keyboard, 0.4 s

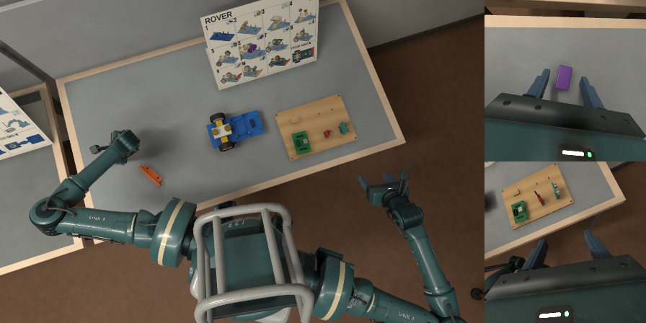R 439 1038 127, -8 79 61, 99 0 13, 71. L -478 1146 231, -57 82 -2, -4 -1 100, 58. Base. Camera 2008, 0 99 17, 100 0 0

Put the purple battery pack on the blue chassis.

L> a2 f22 w1
